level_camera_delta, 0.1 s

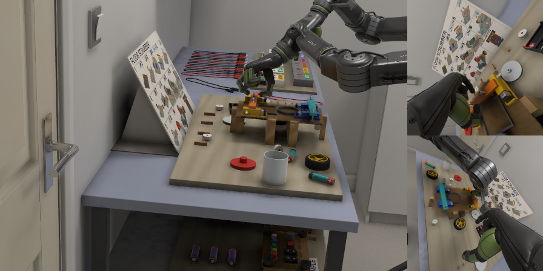R 350 407 1958, 0 100 0, -78 0 -63, 50, tips 15 3 125, 15 91 125, 6 44 74, -10 40 66, -22 39 59. L 177 502 1773, -11 91 -39, 99 7 -13, 17, tips 16 -24 106, 17 -67 108, 6 -44 64, -10 -43 58, -22 -41 52. Base. Camera 1453, 2 34 94, 100 -6 0

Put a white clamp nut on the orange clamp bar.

R500500500500500500501t500500500i500501500m500500500r500500500l500499499 L501486507500500500503t500502500i499496499m500501507r500502504l501503504
